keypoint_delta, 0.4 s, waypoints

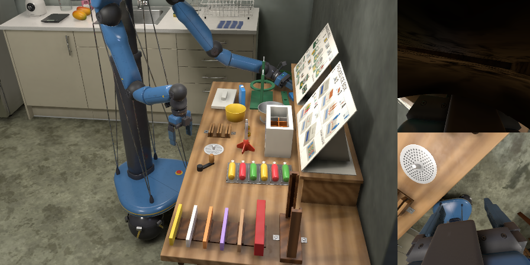R -112 987 1546, 0 100 0, -66 0 -75, 94. L 517 1033 2089, 76 34 -55, 59 0 81, 14. Base. Camera 1063, -2 53 85, 100 3 0

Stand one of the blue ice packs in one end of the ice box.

R500500500 L489484509497503497496502498 B500500500
